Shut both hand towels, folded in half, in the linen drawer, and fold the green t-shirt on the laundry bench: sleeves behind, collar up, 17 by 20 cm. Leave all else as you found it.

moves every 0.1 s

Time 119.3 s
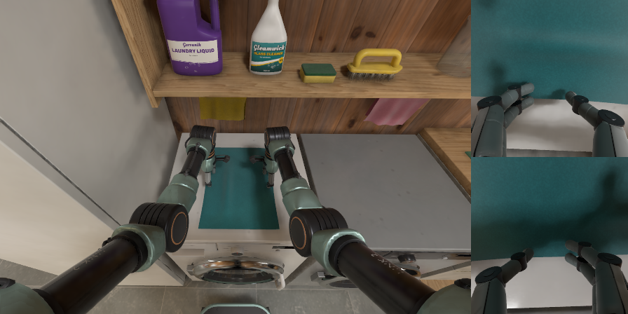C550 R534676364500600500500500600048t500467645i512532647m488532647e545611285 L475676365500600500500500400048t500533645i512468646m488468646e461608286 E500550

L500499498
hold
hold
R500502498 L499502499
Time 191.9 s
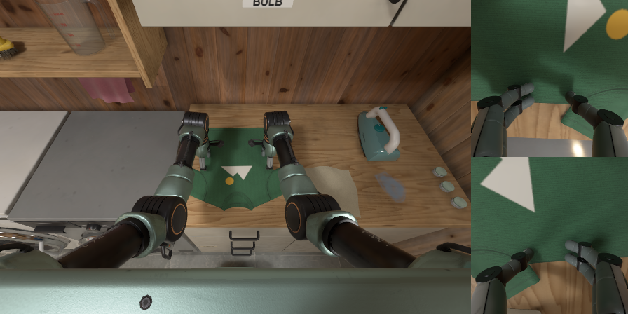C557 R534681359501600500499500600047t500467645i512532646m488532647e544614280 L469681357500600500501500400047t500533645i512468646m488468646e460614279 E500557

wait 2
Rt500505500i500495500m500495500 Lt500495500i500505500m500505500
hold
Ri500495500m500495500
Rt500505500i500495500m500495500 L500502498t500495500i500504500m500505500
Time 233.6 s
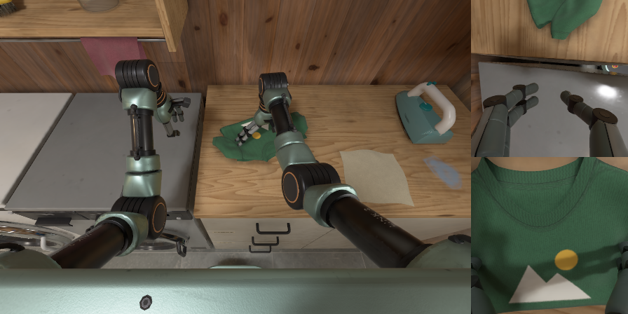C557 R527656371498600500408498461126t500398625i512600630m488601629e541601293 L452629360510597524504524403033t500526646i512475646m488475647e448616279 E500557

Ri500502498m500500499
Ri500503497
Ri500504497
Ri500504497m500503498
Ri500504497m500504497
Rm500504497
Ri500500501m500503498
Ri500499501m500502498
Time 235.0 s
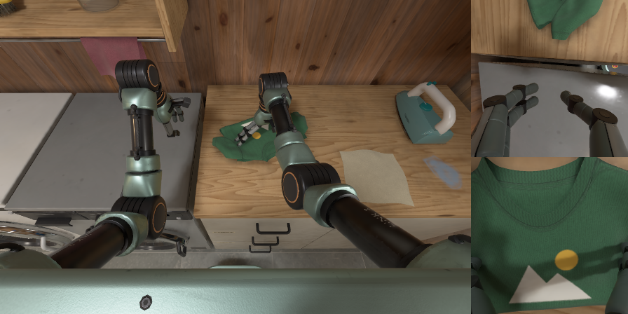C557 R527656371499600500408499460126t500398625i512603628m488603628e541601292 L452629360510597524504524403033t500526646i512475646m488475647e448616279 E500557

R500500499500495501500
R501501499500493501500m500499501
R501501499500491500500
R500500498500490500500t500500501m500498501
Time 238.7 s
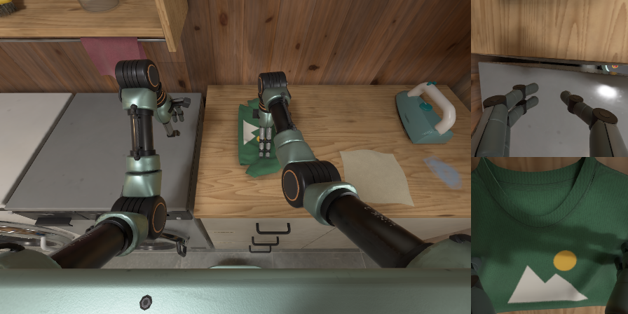C557 R527656371499600498499498400126t500398625i512604628m488600630e541600293 L452629360510597524504524403033t500526646i512475646m488475647e448616279 E500557

R501492499i500499501m500504497
R502485499m500503497
R503480499m500501499
R504477499t500499499m500499500
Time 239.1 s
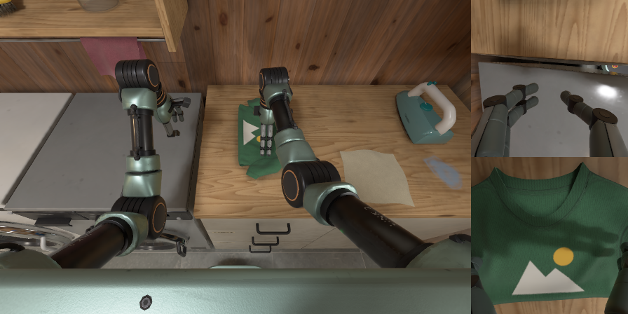C557 R527651371499600499499499400126t500399626i512603628m488602629e541600293 L452629360510597524504524403033t500526646i512475646m488475647e447616279 E500557

R507478498501501501500
R510479499501503501500
R514481498501504502500
R518481499502504502500m500503498
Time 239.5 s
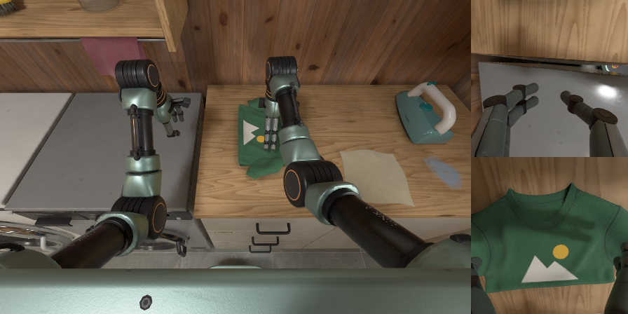C557 R531643371498600500496500400126t500398626i512603629m488599631e543601293 L452629360510597524504524403033t500526646i512475646m488475647e448616279 E500557

R522484499502504501500
R525485499502503501500
R527487499501503501500
R528489499501503501500
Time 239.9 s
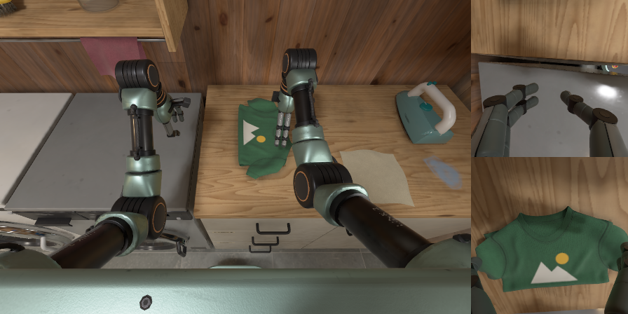C557 R541637371496600503491503400126t500398626i512603629m488602629e549603293 L452629360510597524504524403033t500526646i512475646m488475647e447616279 E500557

R526492499501503501500
R523495498501502501500
R514497498501502501500
hold
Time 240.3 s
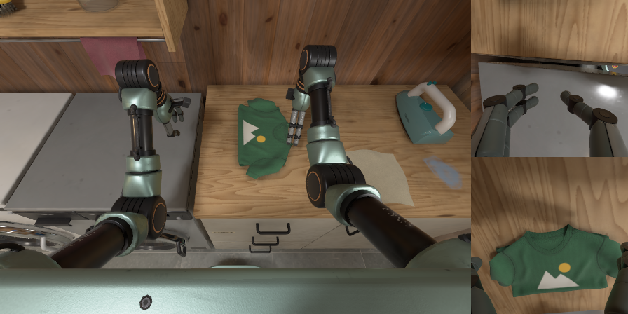C557 R550634371494600505487504401126t500398626i512603629m488602629e556604293 L452629360510597524504524403033t500526646i512475646m488475647e447616279 E500557

R500499499
hold
hold
hold
R500499499
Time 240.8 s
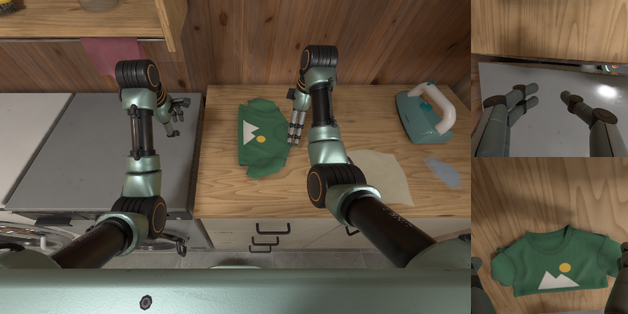C557 R550634371494600505487504401126t500398626i512603629m488602629e556604293 L452629360510597524504524403033t500526646i512475646m488475647e447616279 E500557

R500499500
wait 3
Rt500501501i500498501m500499501
Rt500507506i500492506m500492506
Rt500516514i500482513m500482513
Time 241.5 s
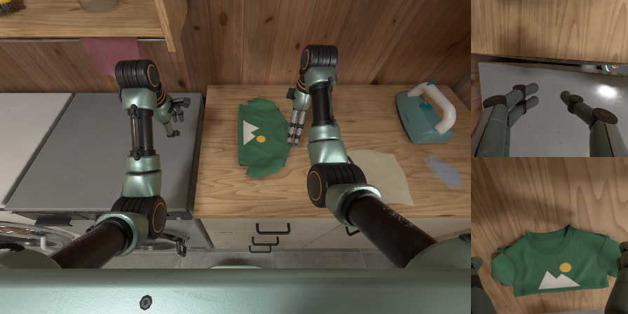C557 R550634371494600505487504401126t500400627i512600630m488601630e556603294 L452629360510597524504524403033t500526646i512475646m488475647e447616279 E500557

Rt500523517i500476515m500476515
Rt500521515i500478513m500479513
Rt500513508
hold
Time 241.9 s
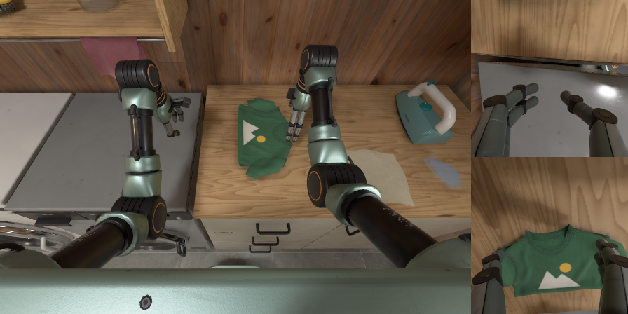C557 R550635371494600505487504401126t500423645i512576646m488577645e556603294 L452629360510597524504524403033t500526646i512475646m488475647e447616279 E500557

Rt500502501m500497501
hold
R500497498 L500497499
R500491498e500490501 L500490499e500490501
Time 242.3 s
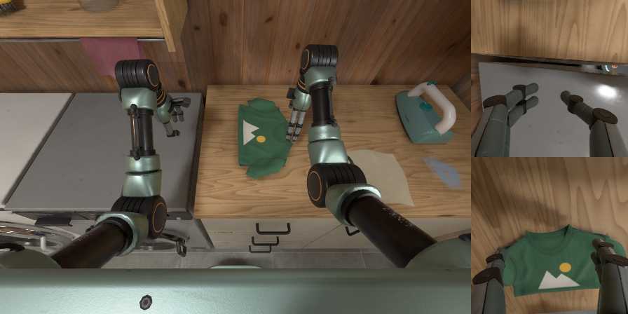C557 R550634371494600505487504401126t500425646i512574647m488574647e556604293 L452629360510597524504524403033t500526646i512475646m488475647e447616279 E500557

R500483499e500481501 L500483499e500482501
R500480499e500478501 L500480499e500479500
R500484498e500483501 L500485498e500484500
hold
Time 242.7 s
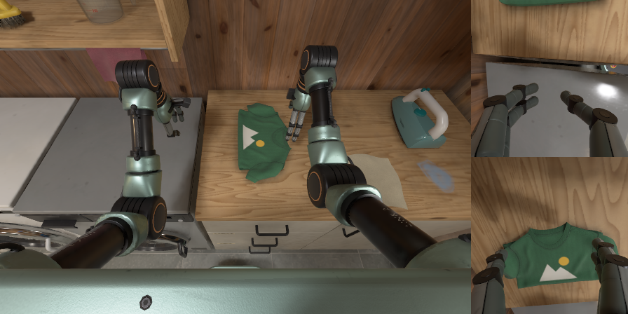C557 R550635371494600505487504401126t500425646i512574647m488574646e556604294 L452629360510597524504524403033t500526646i512475646m488475647e447616279 E500557

L500497499
hold
hold
hold
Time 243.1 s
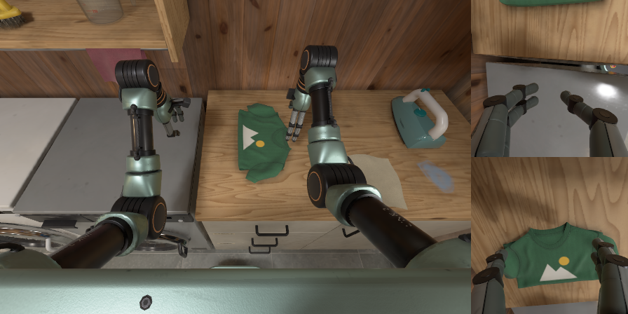C557 R550635371494600505487504401126t500425646i512574647m488574646e556604293 L452629360510597524504524403033t500526646i512475646m488475647e447616279 E500557

B499499500
B494493500
B485482500
B474470500
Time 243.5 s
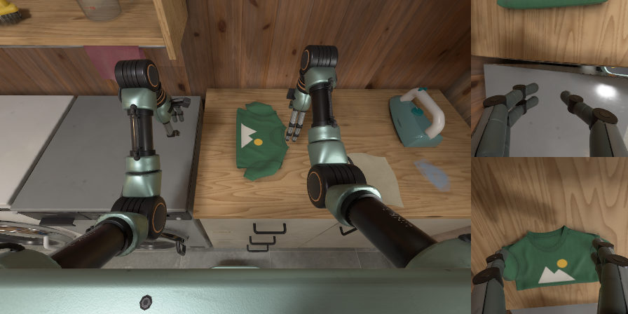C557 R551635370495600504487504401126t500425646i512574647m488574646e557603293 L453630359511597523504523403033t500526646i512475646m488475647e448616278 E500557

B467461500
B464458500
B465459500
B472468500
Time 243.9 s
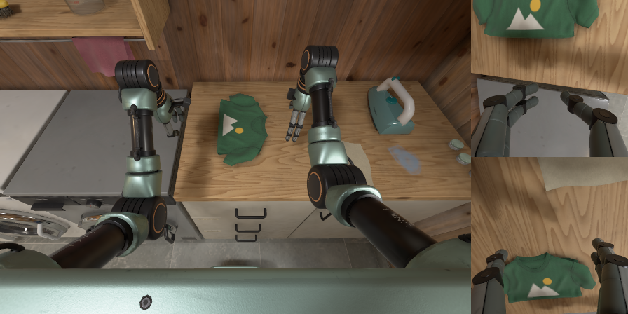C557 R550634372494600505487505401126t500425646i512574647m488574646e552604296 L452628360510597524504524403033t500526646i512475646m488475647e444616282 E500557

B481478500
hold
hold
B500500500
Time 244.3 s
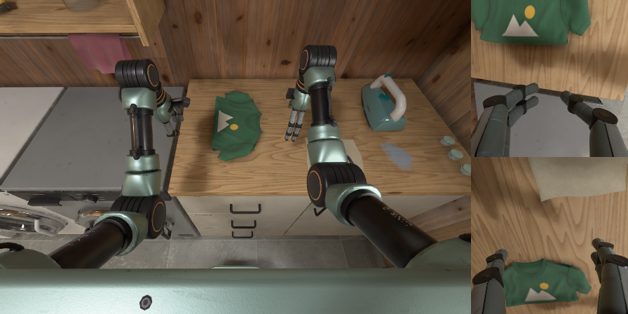C557 R550635372494600505487504401126t500425646i512574647m488574646e556603294 L452629360510597524504524403033t500526646i512475646m488475647e447616279 E500557

hold
hold
hold
hold
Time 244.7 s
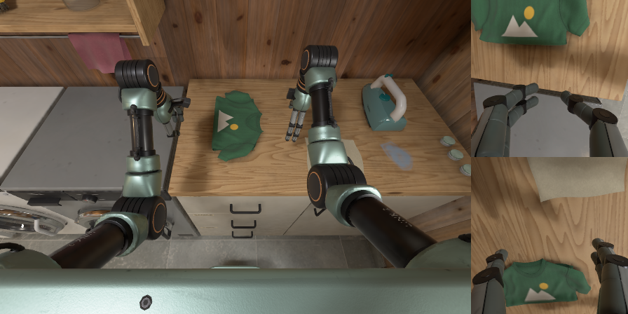C557 R550635371494600505487504401126t500425646i512574647m488574646e555604294 L452629360510597524504524403033t500526646i512475646m488475647e447616279 E500557

hold
R492502502t500509500i500492500m500491500 L502505508498500500500t500508500i500492500m500491500
R486504502499499500500t500512500i500488500m500488500 L507508514497500501500t500512500i500489500m500488500
R481506502499498500500m500488500 L512510517496501501500
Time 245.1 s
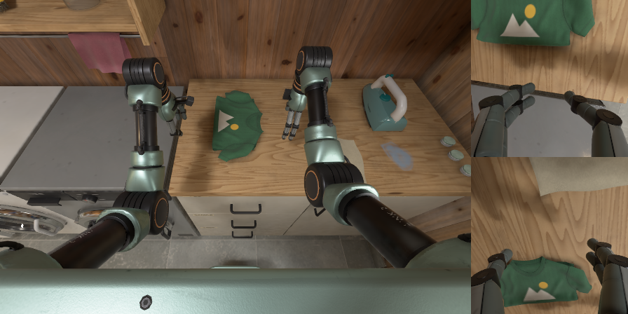C557 R547636372494600504488503401113t500434646i512564647m488564647e554603294 L454631363509597521503521402049t500534646i512468647m488468647e449614281 E500557

R480507503t500509499i500490499m500489499 L513512518495501501500i500494500
R478508503500498500500t500507500i500490500m500489500 L515514519494500501500t500502500
R477509502499498500500t500506500i500489500m500488500 L516515518494500501500
R476510501499498500500t500506500i500488500m500488500 L518516514494501501500
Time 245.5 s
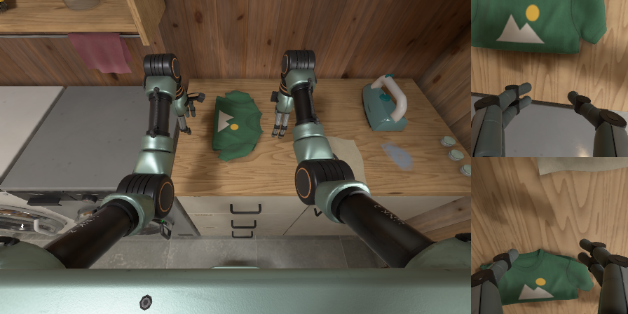C557 R537640373494600502490502400092t500442646i512553647m488551647e549601294 L461638371508599512502512401056t500537646i512464647m488464646e452607288 E500557

R476511500499498499500t500507500i500489500m500488500 L520517510494501501500
R476512499499498499500t500507500i500489500m500488500 L521516505496501502500
R476513498499498499500t500508500i500489500m500495500 L523516502497501503500
R477513498500498498500t500508500i500495500m500495500 L523516500497501503500
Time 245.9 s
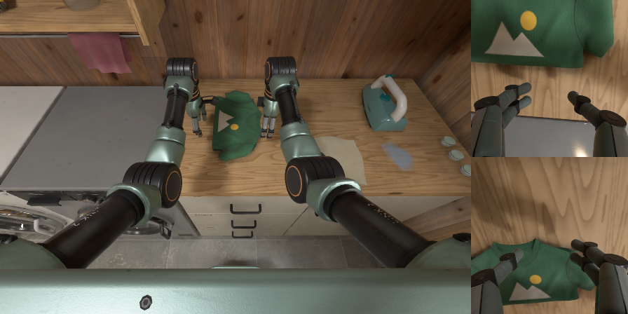C557 R527646373496600500493500400072t500451646i512540647m488540647e543599295 L470645374505600505501505400056t500537646i512464647m488464646e457602292 E500557

R478514498500498498500t500509500i500495500m500496500 L523516500498502503500
R481514498500498498500t500509500 L521515500498502503500
R482513497500498498500t500501500i500496500 L521515499498501502500
R484512497500498498500t500513498i500487498m500488498 L520512498498501502500
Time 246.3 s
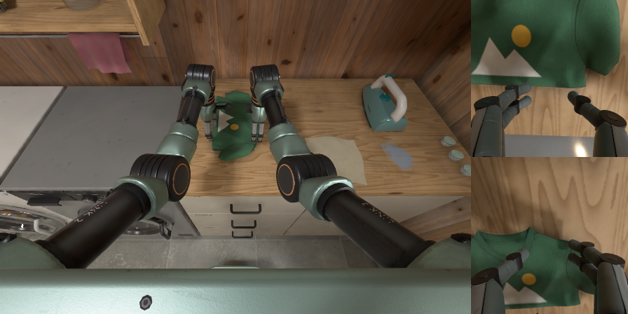C557 R519652373499600500496500400061t500458646i512536647m488536647e538597295 L478652374501600501498501400056t500537646i512464647m488464646e462597294 E500557

R487510498t500502500i500498500m500498500 L517510497
R493505498t500515497i500491498m500491498 L510505497500501501500
R497501498t500498501i500506501m500506501 L504502498
Rt500498500 L501499498500500500500
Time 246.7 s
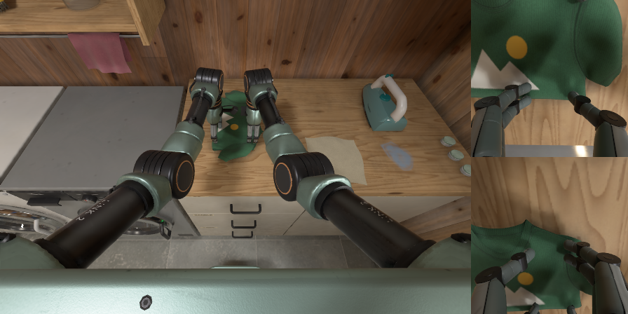C557 R517654373500600500497500400047t500467645i512531646m488532646e536595295 L482655374500600500497500400056t500537646i512464647m488464646e465595295 E500557

Rt500494501i500507501
hold
Rm500501500
hold
hold
L499499498
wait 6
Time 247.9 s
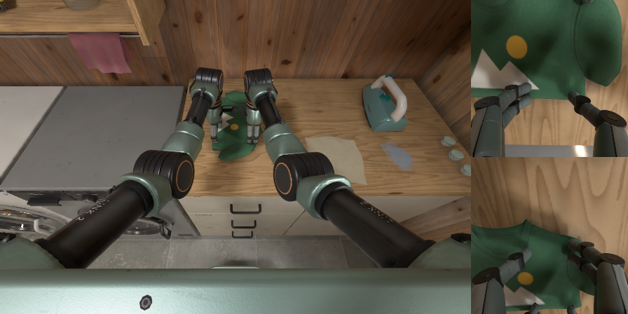C557 R517654373500600500497500400056t500463645i512536647m488536647e536595295 L482655374500600500498500400056t500537646i512464647m488464646e465595295 E500557

R500501499 L500501499
R500504499 L500504500
R500506500 L500505501500501500500
R500505500 L500504501
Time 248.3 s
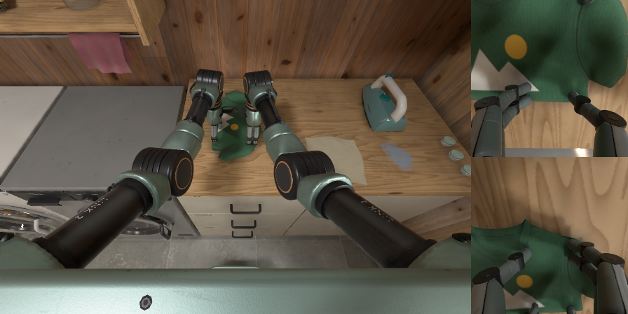C557 R516656373500600500497500400056t500463645i512536647m488536647e536595295 L482656374500600500497500400056t500537646i512464647m488464646e464594296 E500557

R500502499 L500502500
hold
hold
hold
hold
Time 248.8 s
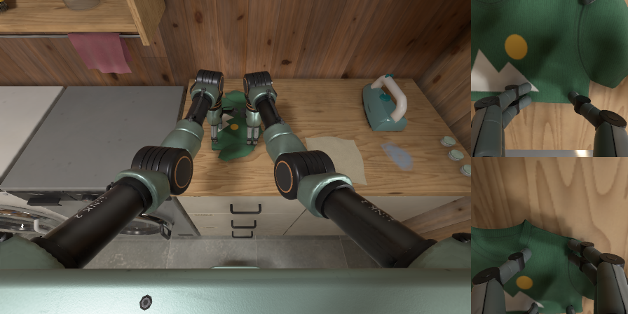C557 R516657373500600500497500400056t500463645i512536647m488536647e536595296 L482657375500600500497500400056t500537646i512464647m488464646e464593297 E500557

hold
R500500499 L500500498
R500501499 L500501498
R501502498 L500502498
R501502498 L500502498
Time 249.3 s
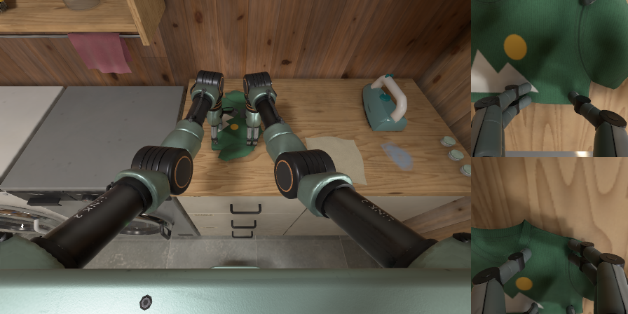C557 R516658373500600500497500400056t500463645i512536647m488536647e537594296 L482658375500600500497500400056t500537646i512464647m488464646e464593297 E500557

R501502498 L500502498
R500502499 L499502498
hold
hold
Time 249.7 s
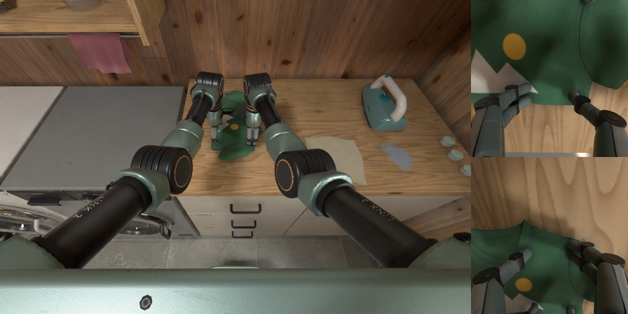C557 R516658374500600500497500400056t500463645i512536647m488537647e537594297 L482658375500600500497500400056t500537646i512464647m488463646e464593297 E500557

R501502498 L500502498i500499500
hold
Rt500499500m500499500 L500502498t500501500
Lm500500501
hold
